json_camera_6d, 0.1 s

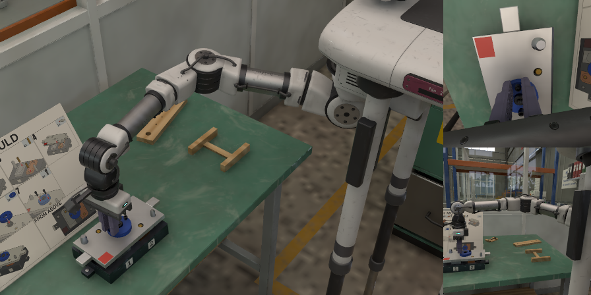R -262 188 1397, -1 77 64, -85 -34 39, 15. Base. Camera 1935, 0 -76 -64
{"arm": {"position": [-0.262, 0.188, 1.397], "rotation": [-0.521, 0.544, -0.657, -0.853, -0.345, 0.392], "gripper": 0.015}, "base": [0.000, 0.000, 0.000]}

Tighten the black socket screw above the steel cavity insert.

{"arm": {"position": [-0.259, 0.189, 1.397], "rotation": [-0.042, 0.638, -0.769, -0.999, -0.036, 0.026], "gripper": 0.015}, "base": [0.000, 0.000, 0.000]}
